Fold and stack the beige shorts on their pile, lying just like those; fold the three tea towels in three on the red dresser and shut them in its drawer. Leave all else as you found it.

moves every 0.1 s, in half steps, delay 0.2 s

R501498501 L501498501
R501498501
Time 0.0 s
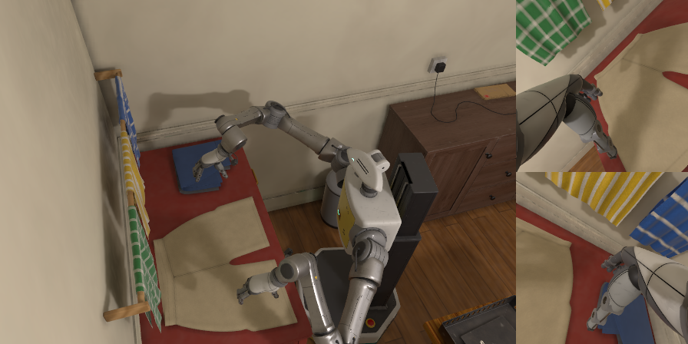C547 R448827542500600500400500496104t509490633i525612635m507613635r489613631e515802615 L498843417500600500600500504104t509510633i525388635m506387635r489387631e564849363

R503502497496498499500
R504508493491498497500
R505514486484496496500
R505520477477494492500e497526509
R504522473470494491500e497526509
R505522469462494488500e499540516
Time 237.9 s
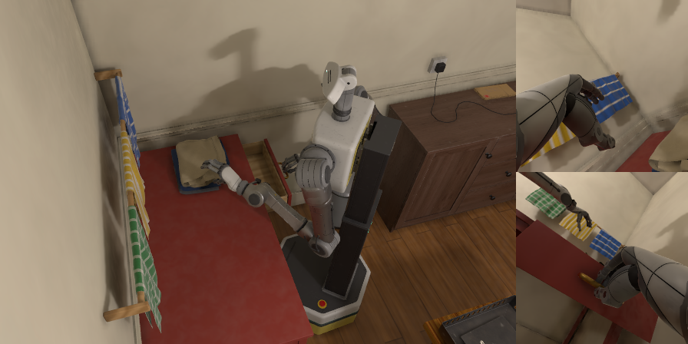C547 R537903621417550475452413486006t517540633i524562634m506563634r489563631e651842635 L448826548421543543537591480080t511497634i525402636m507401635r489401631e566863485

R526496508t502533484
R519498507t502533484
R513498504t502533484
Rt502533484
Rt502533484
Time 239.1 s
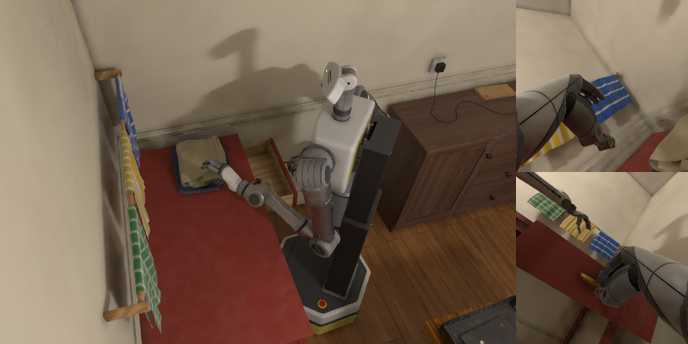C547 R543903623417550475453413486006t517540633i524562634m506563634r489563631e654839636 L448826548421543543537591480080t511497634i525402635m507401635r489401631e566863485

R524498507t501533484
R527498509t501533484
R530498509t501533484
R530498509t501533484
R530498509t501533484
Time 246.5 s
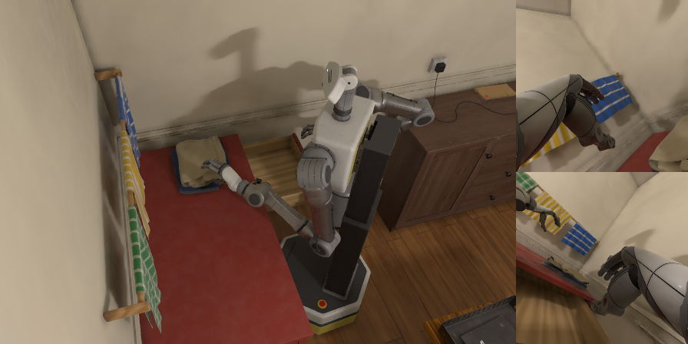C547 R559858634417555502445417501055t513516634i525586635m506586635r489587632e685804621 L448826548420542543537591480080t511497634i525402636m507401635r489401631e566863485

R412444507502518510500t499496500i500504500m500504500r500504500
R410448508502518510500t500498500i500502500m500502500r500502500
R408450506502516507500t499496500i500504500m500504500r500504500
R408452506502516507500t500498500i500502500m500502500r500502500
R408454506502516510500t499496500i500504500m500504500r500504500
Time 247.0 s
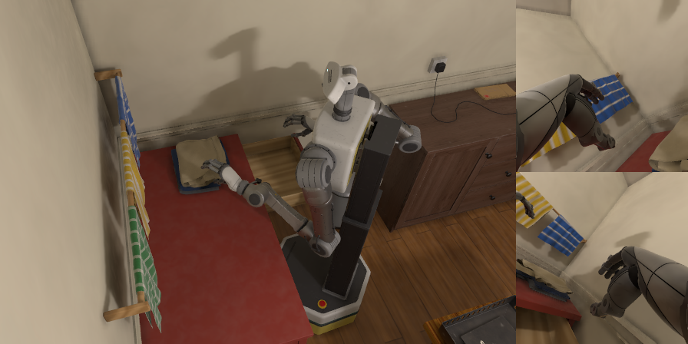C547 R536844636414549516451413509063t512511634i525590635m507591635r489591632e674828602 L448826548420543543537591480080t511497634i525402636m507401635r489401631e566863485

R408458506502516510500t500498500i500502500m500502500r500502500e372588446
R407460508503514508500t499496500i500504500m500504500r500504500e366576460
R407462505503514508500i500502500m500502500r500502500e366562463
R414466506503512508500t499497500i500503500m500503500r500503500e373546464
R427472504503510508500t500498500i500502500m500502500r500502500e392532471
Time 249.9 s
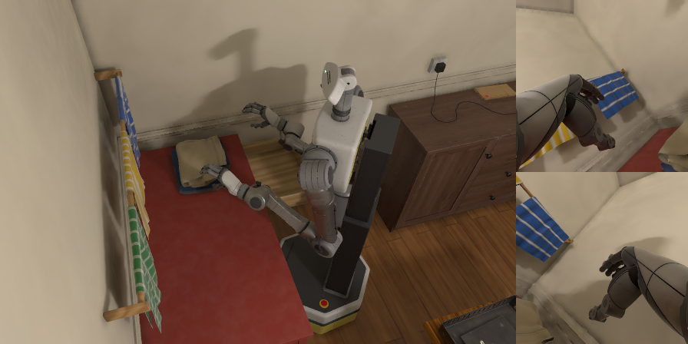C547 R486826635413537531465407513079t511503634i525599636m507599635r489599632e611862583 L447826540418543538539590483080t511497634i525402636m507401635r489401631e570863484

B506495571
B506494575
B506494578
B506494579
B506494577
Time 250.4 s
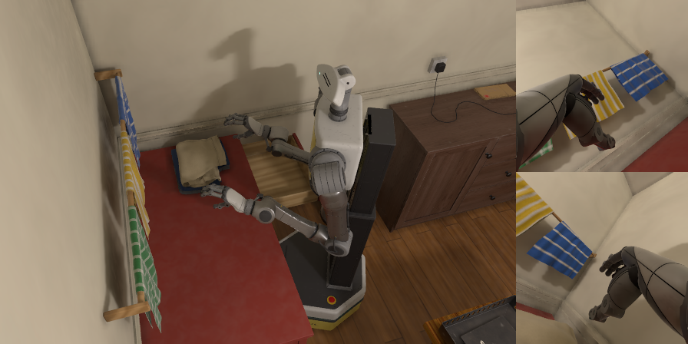C547 R464826612408537509463407504079t511503634i525599636m507599635r489599632e598862591 L450826510411543517542590492080t511497634i525402636m507401635r489401631e582863486

B505494573
B505495568
B504495561
B504496552
B503497542
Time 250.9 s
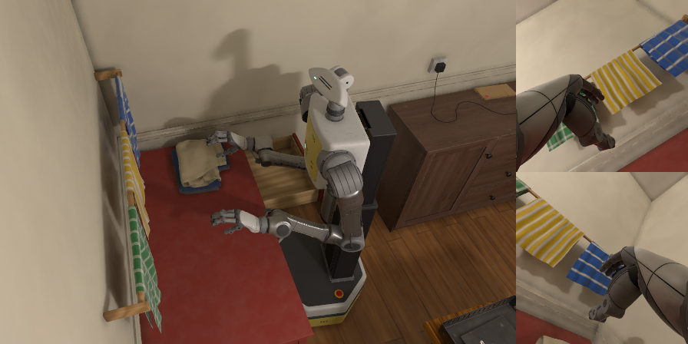C547 R448826580409537483463407493079t511503634i525599636m507599635r489599632e582862597 L463826478410543491542590504080t511497634i525402636m507401635r489401631e596863491

B502497531
B501498519
hold
hold
R500498500 L500498500 B500500500
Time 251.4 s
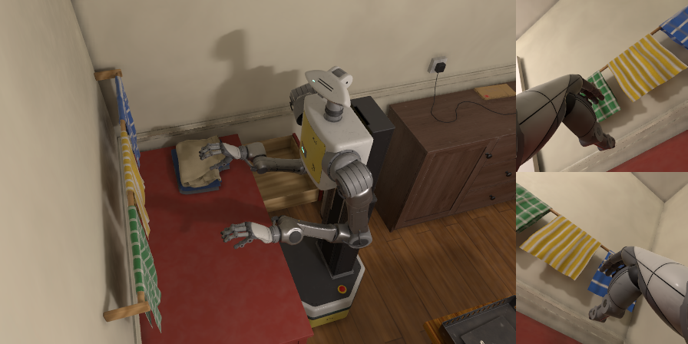C547 R443826562412537470464407488079t511503634i525599636m507599635r489599632e574862598 L472826463412543479541590510080t511497634i525402636m507401635r489401631e603863495

R494496497 L494496500
R487494493499498501500 L483494500500502503500
R474488486499498504500 L469490501500504506500
R463484481499496504500i500499500r500499500e446512504 L456484500499506507500t500499500r500501500
R450480474497496506500t500504500i499498500m500499500e427514507 L439480500497508509500
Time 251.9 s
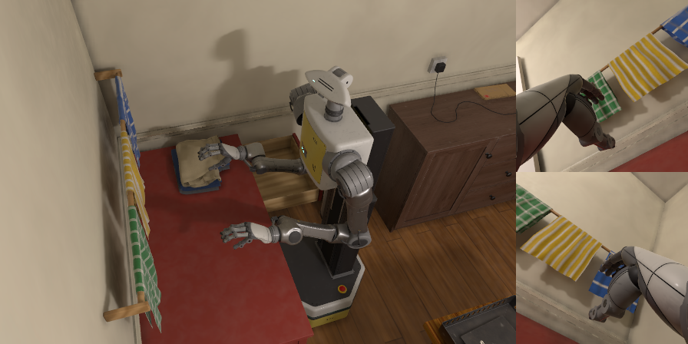C547 R442825561412537469465407488079t511503634i525599636m507599635r489599632e571862598 L471825463412542479541591510080t511497634i525402636m507401635r489401631e601863495

R440478470497494509500t500501500i500499500e415514502 L428478500497508511500m500501500
R433478466497494509500t500503500i500499500e412510493 L421478502497510514500t500497500i500502500
R436480466497494509500t500499500i500501500e418504488 L424480504497510514500t500499500i500501500
R461486480497496506500e454500484 L452486504
Re490500482 L487492502500502503500t500501500i500499500
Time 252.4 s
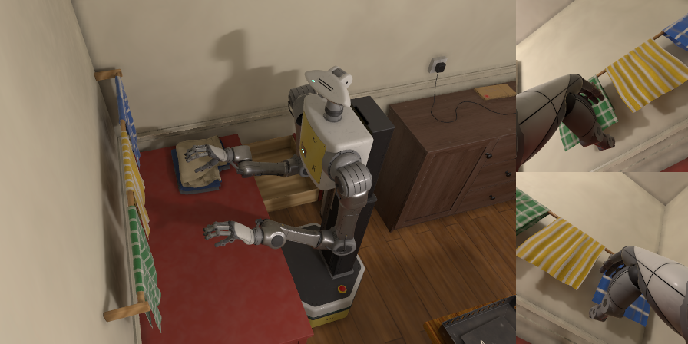C547 R427820553412531465471405489076t511505634i525597636m507598635r489599632e552866598 L453820463407533485533594506078t511496634i525402635m507402635r489401631e583866488

Re507500481
Re508498477
Re507498476
Re508496474
Re508496472 L499500501
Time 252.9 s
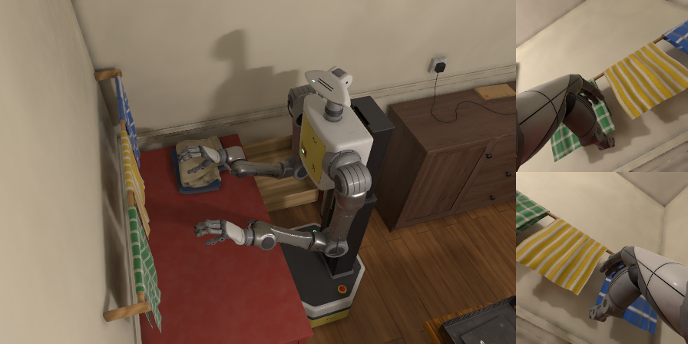C547 R422818550412528463474404489077t511505634i525598636m507598635r489599632e547865593 L447818463405530488529596504077t511496634i525402636m507402635r489401631e577866486

R484496490499498504500i500499500 L480496503497502506500
R460494475496496513500 L449494507497506514500
R441496469492498520500 L427498510496504524500
R440500467489500526500 L424500510496500530500e418486560
R463500478491502521500 L451500511498498523500e446488534
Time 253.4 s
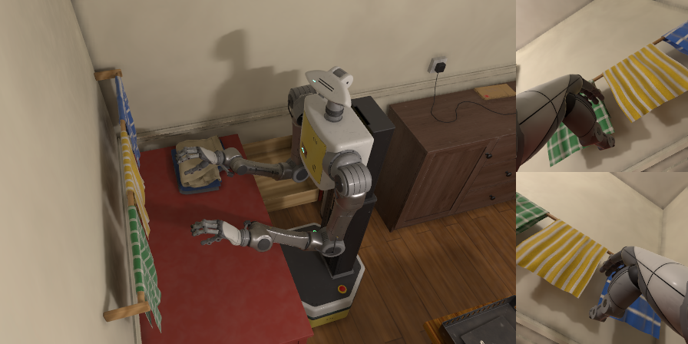C547 R418818547411524461478403490077t511505634i525598636m507598635r489599632e544865589 L442818464404525489525597503078t511496634i525402635m507402635r489402631e571866487

R490498490 L485496505499498510500e484498499
Le504502482
Le508502477
L501500501e507502479
Le507502481
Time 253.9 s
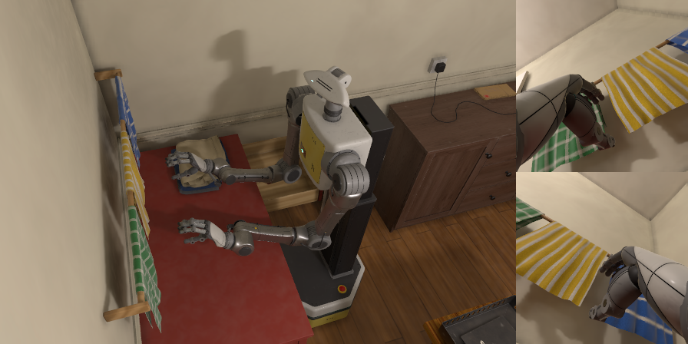C547 R409817542409509461491400496077t511505634i525597636m507598635r489599632e535864587 L430817465401509488509600501078t511496634i525402635m507402635r489402631e561864493

Le504502484
Le505502486
hold
Le504500490
hold
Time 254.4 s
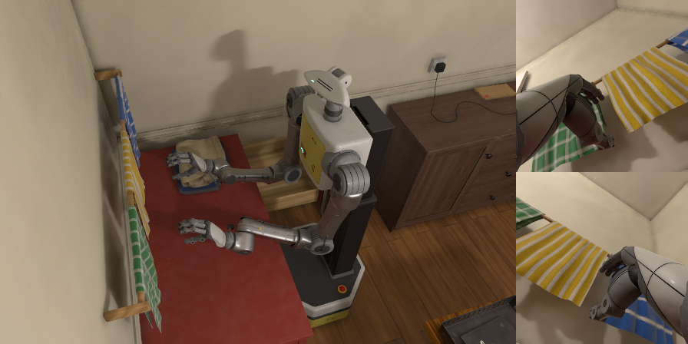C547 R409818542409510461491400496077t511505634i525597636m507598635r489599632e535864587 L430818465401509488509600501078t511496634i525402635m507402635r489402631e563865488

R499498499500500503500r500499500 L497496503500500503500r500501500e500500477
R480500486495500514500 L472498509497498514500i500501500
R458500471489500526500e435492507 L445500514496496527500
R448502464487502531500e414486517 L432510510495496531500t500499500
R450504466487502531500m500499500e406482520 L437506511495498534500m500501500
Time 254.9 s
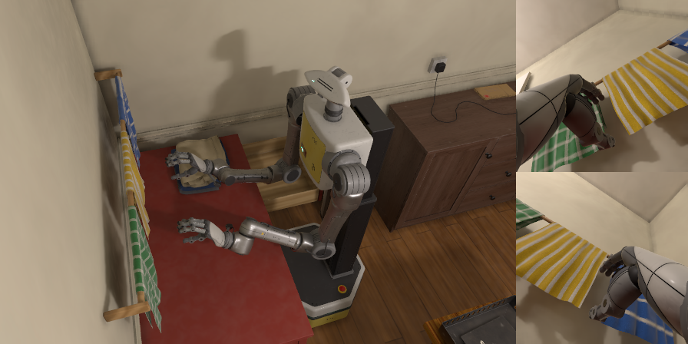C547 R407817541408505461495400498077t511505634i525597636m507598635r489598632e533864587 L428817466401504488504600500078t511496634i525402635m507402635r489402631e562864479

R460504473488502530500t500503500i500498500e411478509 L447500518495498531500t500496500i500502500
R468500478489502526500t500501500i500499500e419472495 L454498519495496528500t500499500i500501500
R476498482491502521500t500503500i500498500m500499500e433472486 L464498518496496524500i500499500
R481498485493502519500t500499500i500501500m499500500 L473498513498498520500i500499500
R487500488496500513500m499500500 L483498509499500513500t500501500
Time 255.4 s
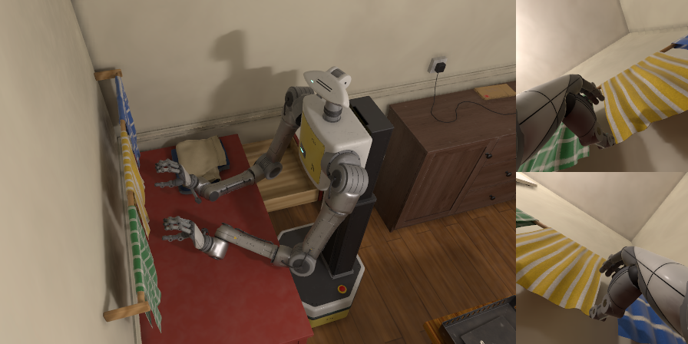C547 R395817533410475463523403510074t511506634i525596636m507597635r489598632e510859589 L411818469404475485476597496074t511493634i525404635m507403635r489402631e540853460

R494498492497500506500i500501500m500501500 L490498507499500507500
R500496497499500501500m501500500
hold
hold
hold
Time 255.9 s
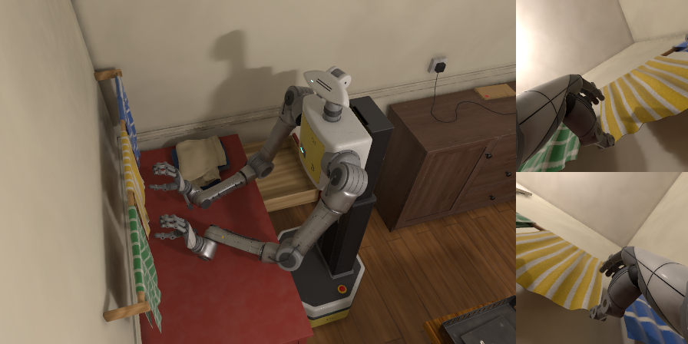C547 R392817530413464465533407514075t511505634i525597636m506597635r489598632e502855586 L407817472408464484465593494075t511494634i525403635m507403635r489402631e530849462

R491500497 L490500499
R481502493 L482500496
R474500489 L473500496
R473500488 L469500495
R471498489 L469500495
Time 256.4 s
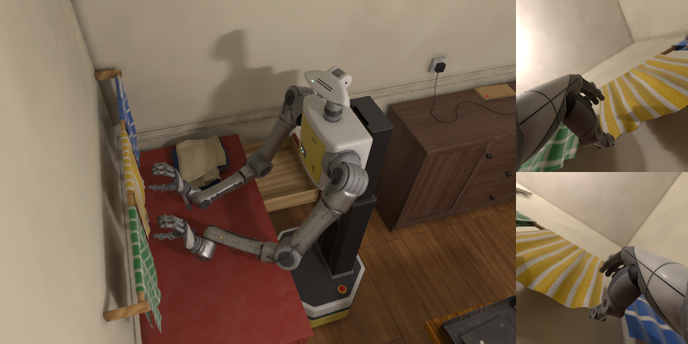C547 R390817529413464465533407514075t511505634i525597636m507597635r489598632e500854585 L405817471408464484465593494075t511494634i525403635m507403635r489402631e528848462

R471498489 L470500494
R476496491 L473498496
R480494492t500501500i500499500m500498500r500499500 L479494496t500499500i500501500m500502500r500502500
R490486496t500502500m500499500r500498500 L489486497500498500500t500497500i500502500m500501500
R499478499t500511500i500494500m500497500r500496500 L499478499t500489500i500506500m500503500r500506500
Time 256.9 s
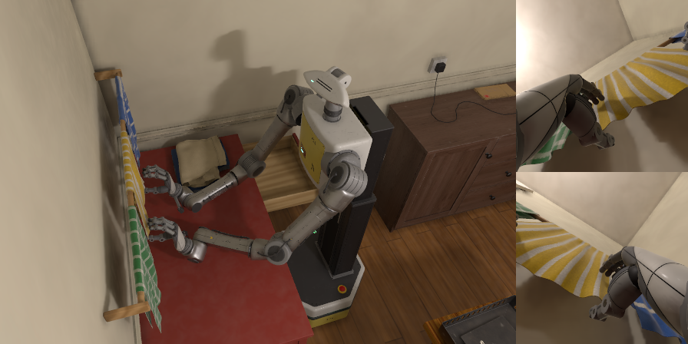C547 R381818526413464465533407514075t511505634i525597636m507597635r489598632e491848581 L396818470408464485465593494075t511494634i525403635m507403635r489402631e518842465

R501476501t500501500i500498500r500498500 L504474501500500500500t500498500i500502500r500502500
R501474501t500503500i500496500m500496500r500496500 L503474500t500496500i500503500m500503500r500504500
R501474501t500505500i500497500r500494500 L500474500t501486499i499509500m500507500r500505500
R500476500t501515499i500492500m500495500r500494500 L500476500t500498500i500503500m500503500r500503500
Rt500500499i500499500m500498500r500499500 Lt500500499i500503500m500504500r500503500
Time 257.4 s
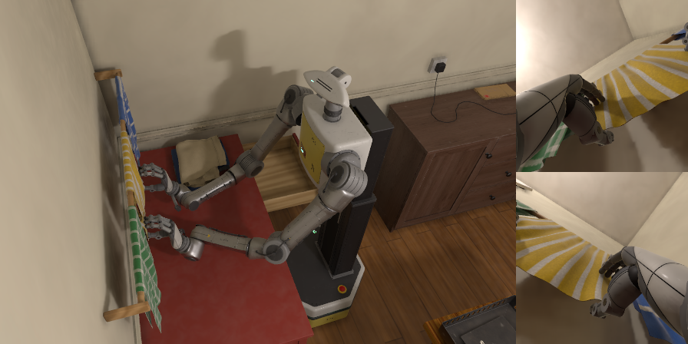C547 R379813525413464465533407513067t512510634i525593636m507593635r489594632e490847581 L394813469408464484465593494066t512489634i525407635m507406635r489407631e517841464

R503498500t500499500i500497500m500495500r500498500 L503498500t500496500i500504500m500504500r500505500
R504504501t499500500m500499500r500496500 L503504500t500499500i500502500m500501500r500501500
R501504501t501511499i500493499m500498499r500494500 L503504500t500498500i500504500m500504500r500503500
R501504501t500501500i500499500m500499500r500499500 L503504500t499500500i500501500m500501500r500505500
R501504501t500500501i500497500m500495500r500498500 L503504500t500491499i500506499m500504499r500507500
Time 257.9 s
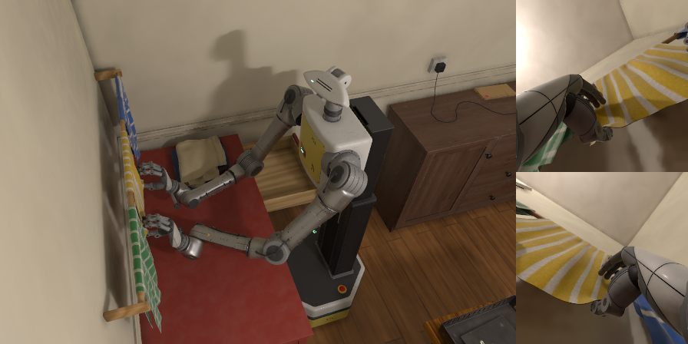C547 R379811525413464465533407513056t513515634i525587636m507588635r489588632e490847581 L394811469408464484465593494051t513481634i524415636m507413635r489414631e517841464

R503504503t500500501i500496501r500495500 L503504500t502476496i499513498m500506499
R501504501t501504500i500495500m500495500 L503504500t502472493i499516497m500509498r500503500
R501504501t501505500i500495500m500495500r500494500 L503502500t499505501i501498501m500500501
R501504501t501505500i500494500m500494501r500494500 L503502500t498512503i501496502m500500501r500504500
R503504500m500495500r500494500 L503504500t498513504i501498502m500502501r500505500
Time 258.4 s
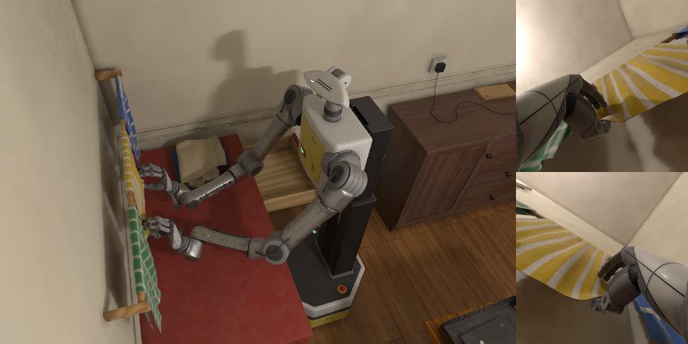C547 R379813525413464465533407514045t514521634i525581636m507583635r489581632e490847581 L394813468408464484465593494023t517462631i524427634m507420634r489420631e517841464

R503502500t501504500i500494500m500495500r500494500 L501504501t500500501m500507500r500505500
R503502503t501505500i500494500m500494500r500495500 L501504501i500506500m500505500r500505500
R503504503i500494500r500495500 L503504500t501496500i500506500m500505500r500505500
R501504501t501505500i500495500m500495500r500495500 L503504500t501496500i500506500m500505500r500505500
R501504501t501505500i500495500m500494500r500495500 L503504500i500505500m500506500r500505500
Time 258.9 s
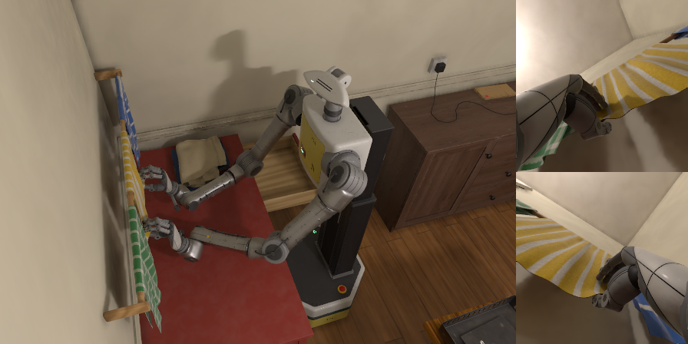C547 R379814525413464465533407513030t515527634i525573636m507575635r489573632e489847581 L394815468408464484465593494029t515471634i525427636m507425635r489426631e516840465

R501504501i500495500m500494500r500496500 L503504500t500497500i500504500m500505500r500505500
R501504501t501505500i500495500m500494500r500495500 L503502500t500497500i500505500m500505500r500505500
R501502501t501505500i500495500m500494500r500496500 L501502501t501497500i500505500m500505500r500505500
R501502501t501505500i500495500m500494500r500495500 L501504501t501496500i500505500m500505500r500505500
R504502501t501505500i500493500m500494500r500494500 L504502501t501496500i500506499m500505500r500505500
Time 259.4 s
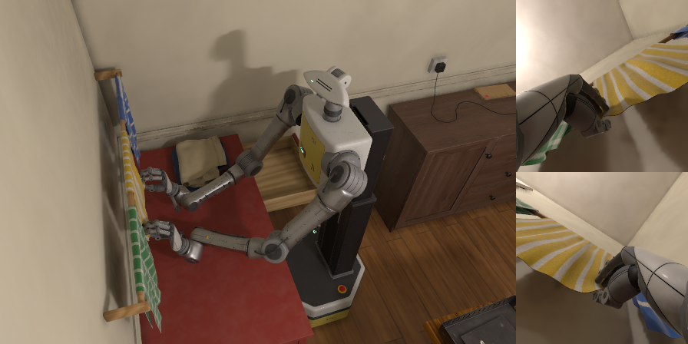C547 R379816526413464465533407513015t516534634i525565636m507566636r489565632e489846581 L394816468408464484465593494017t516466634i525435636m507432635r489434631e516840465

Rt501505500i500493499m500494499r500494499 Lt501496500i500506499m500505500r500506500
Rt501505500i500493499m500494499r500494499 Lt501496500i500506500m500505500r500506500
Rt501505500i500494499m500494500r500494500 L503498500t501496500m500505500r500506500
Rt501505500i500495499m500495500 Li500505500m500505500r500506500
Rt501507500m500495500r500496500 Lt501496501i500505499m500505500
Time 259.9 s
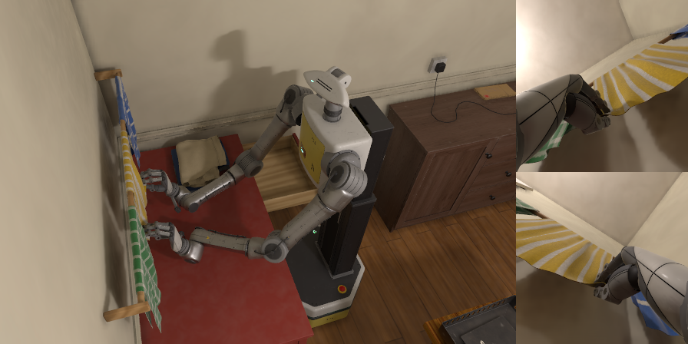C547 R379817526413464465533407513000t517541635i525556636m507557635r489557631e489846581 L394817468408464484465593494003t517461634i525443636m507440635r489442632e516840466

Rt501510497i498494498m499496498 Lt501495500m500506500
Rt503526490i496486494m499491496 Lt501494500
Rt505540480i493478489m498487492 Lt501492499m500504499
Rt506544477i492476488m499486492 Lt502480493i497509496m499506496
Rt506542477 Lt504466485i494517492m499511494
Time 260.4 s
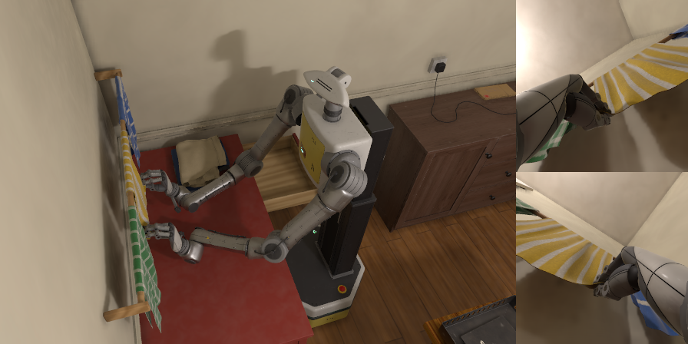C547 R379817526413464465533407513000t517542636i526554636m506554636r489551631e489846581 L394817468408464484465593494000t517459636i526446636m507446637r489448632e516840466

Rt506542477 Lt506456476i492523488m498514491
Rt506542477 Lt506458477m499514492
Rt506542477 L504496501t506459477i492521489
Rt506542477 Lt505460478
Rt506542477 Lt505461478
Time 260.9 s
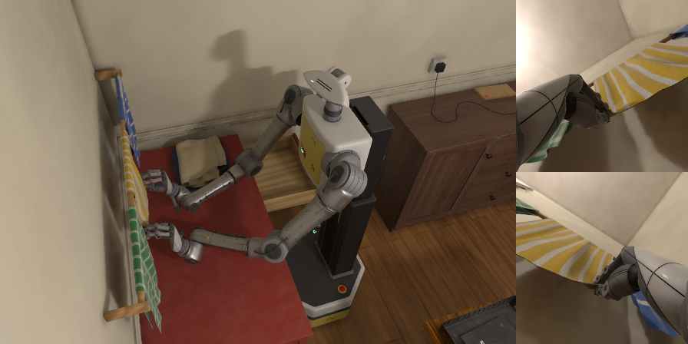C547 R379817526413464465533407513000t517544635i526553635m505553636r489551631e489846581 L394817468408464484465593494000t517455635i526448635m508446636r489448632e516840466

Rt506542477 Lt505461478
Rt506542477 Lt505461479i493523489
Rt506542477 Lt505461479
Rt506542477 Lt505461478
Rt506542477 Lt505461478
Rt506542477 Lt505461478
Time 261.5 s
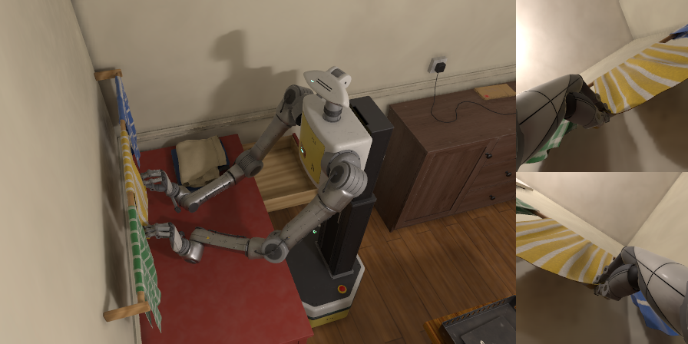C547 R379817526413464465533407513000t517544635i526553635m505553636r489551631e489846581 L394817468408464484465593494000t518455635i526447635m504449635r489449632e516840466

Rt506542477 Lt505461478 B498500500
Rt506542477 Lt505461478 B488501499
Rt506542477 Lt505461478 B473503499
Rt506542477 Lt505461478 B458504498
Rt506542477 Lt505461478 B449505498
Rt506542477 Lt505461478 B445505498
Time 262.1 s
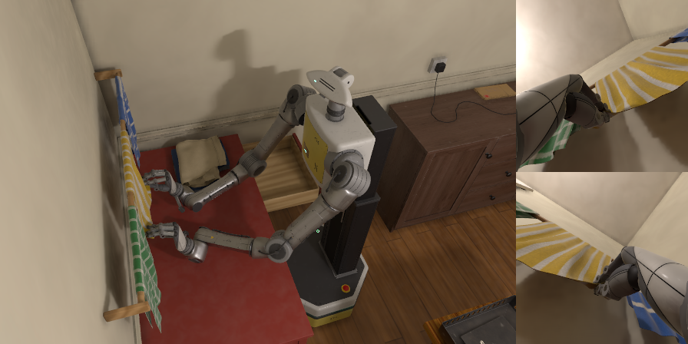C547 R385818527413465466533406513000t517544635i526553635m505553636r489551631e495847582 L400818470408465484465594494000t518455635i526447635m504449635r489449632e522841467

Rt506542477 Lt505461478 B447505498
Rt506542477 Lt505461478 B455504498
Rt506542477 Lt505461478 B468503498
Rt506542477 Lt505461478 B484502499
Rt506542477 Lt505461478
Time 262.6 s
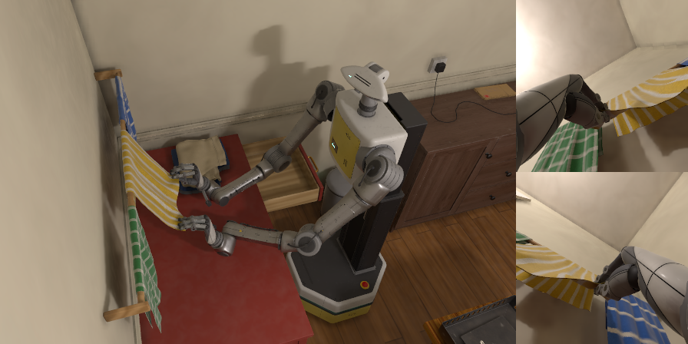C547 R413816535413464466533407513000t517544635i526553635m505553636r489551631e521846588 L428817477408464485464593494000t518455635i526447635m504449635r489449632e547840473

Rt506542477 Lt505461478
Rt506542477 Lt505461478
Rt506542477 Lt505461478
R510492504t506542477 Lt505461478
Rt506542477 Lt505461478
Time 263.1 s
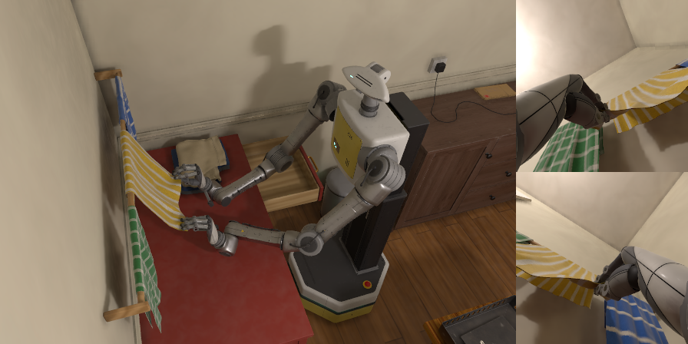C547 R414817535413465466533406513000t517544635i526553635m505553636r489551631e525846589 L428818477408464485465593494000t518455635i526447635m504449635r489449632e551840473

Rt506542477 Lt505461478
Rt506542477 Lt505461478
Rt506542477 Lt505461478
Rt506542477 Lt505461478
Rt506542477 Lt505461478
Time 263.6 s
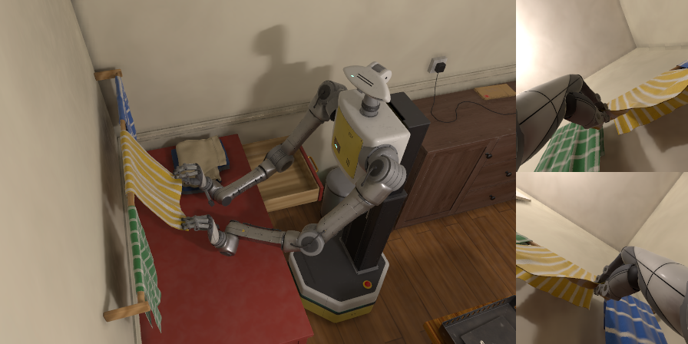C547 R414817535413464466533407513000t517544635i526553635m505553636r489551631e525846589 L429817477408464485465593494000t518455635i526447635m504449635r489449632e551840473

Rt506542477 Lt505461478
Rt506542477 Lt505461478
R507494501t506542477 L507494501t505461478
R513490504500498500500t506542477 L514488503t505461478
R521484504t506542477 L526482502500502500500t505461478
R528478505500496500500t506542477 L533476504500504500500t505461478
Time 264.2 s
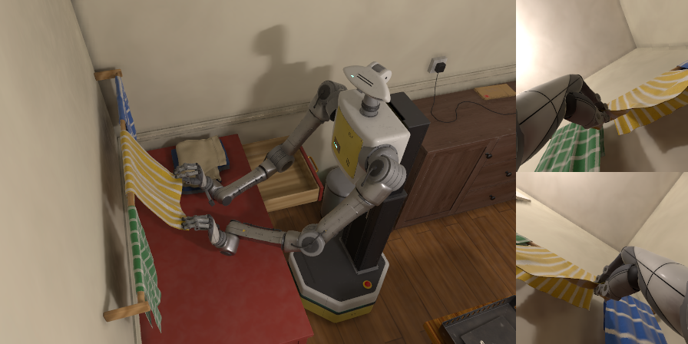C547 R415817535413465466533407513000t517544635i526553635m505553636r489551631e526847589 L429817477408464485465593494000t518455635i526447635m504449635r489449632e552841473

R538470506501496499500t506542477 L541470503500504497500t505461478
R547466509501494499500t506542477 L550466506500504497500t505461478
R554460510501494499500t506542477 L560460507500506500500t505461478
R558458512500492500500t506542477 L562458507500506500500t505461478
R560460513500492500500t506542477 L564458509500506500500t505461478
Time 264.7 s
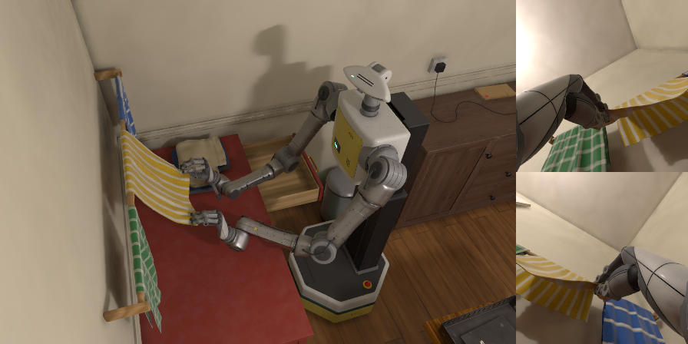C547 R424810537414466462531406513000t517544635i526553635m505553636r489551631e534853593 L439810479407467488467594496000t518455635i526447635m504449635r489449632e563848469

R560462513501492499500t506542477 L564460511500508500500t505461478e552520483
R560462516500492497500t506542477 L564462511499508499500t505461478e551518485
R561460517500492500500t506542477 L564462511500506497500t505461478e549518495
R561462517500494500500t506541477 L565462516501506499500t505461478
R560464519500494500500t506541477 L564464517500506500500t505461478
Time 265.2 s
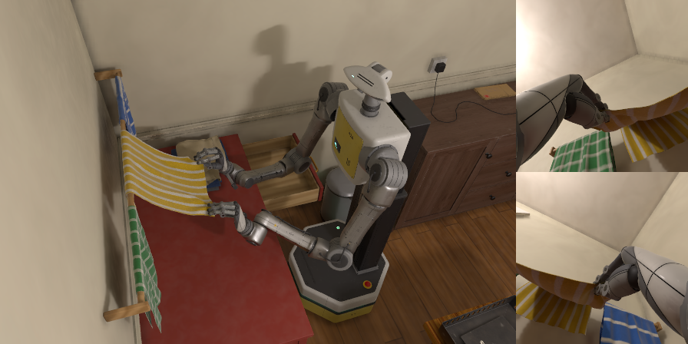C547 R440800540416469456527405514000t517544635i526553635m505553636r489551631e547859598 L456800481405469493469595497000t518455635i526447635m504449635r489449632e579855466

R563466518500492500500t506541477 L564464517500508500500t505461478
R564466520501492499500t506541478 L563466518500508500500t505461478
R564466520501492499500t506541478 L565466518499508499500t505461478
R564466520500494500500t506541478 L565466518499506499500t505461478
R564468520500494500500t506541478 L565468518501506499500t505461478
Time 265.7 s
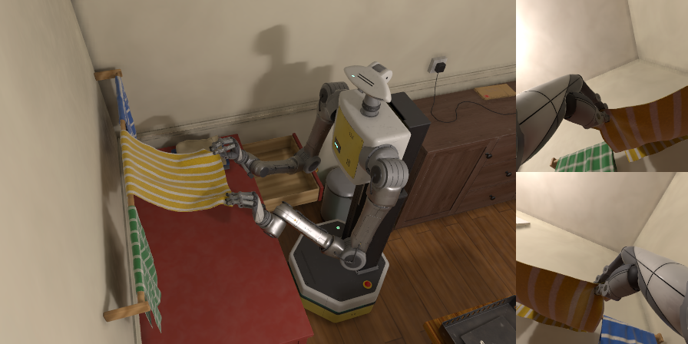C547 R456790544418471451525404515000t517544635i526553635m505553636r489551631e559863603 L473790486404471499471596499000t518455635i526447635m504449635r489449632e593860469

R564470520501492499500t506541478 L564468517501508499500t505461478
R563472518501492499500t506541478 L563470516499508499500t505461478
R558474517500494500500t506541478 L557474516500506500500t505461478
R548478516500496500500t506541478 L548480513500504500500t505461478
R538484512500496500500t506541478 L537484511500504500500t505461478
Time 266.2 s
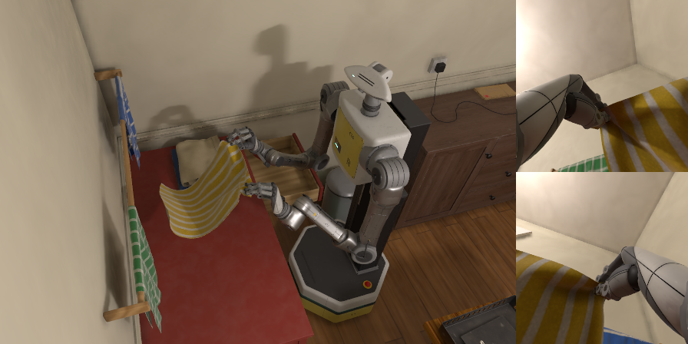C547 R473783549421474445522404515000t517544635i526552635m505553636r489551631e571865607 L490783491404474504474596501000t518455635i526447635m504449635r489449632e605864478

R526490508t506541478 L526488508500504500500t505461478
R517492505500498500500t506541478 L517492505t505461478
Rt506541478 Lt505461478
Rt506541478 Lt505461478
Rt506541478 Lt505461478
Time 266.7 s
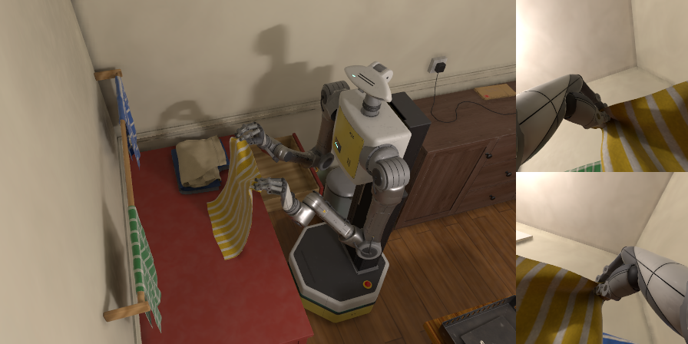C547 R481780552422474444521403515000t517544635i526552635m505553636r489551631e577866609 L497780493404474506474597502000t518455635i526447635m504449635r489449632e612865484

Rt506541478 Lt505461478
Rt506541478 Lt505461478
Rt506541478 L504498501t505461478
Rt506541478 Lt505461478
Rt506541478 Lt505461478
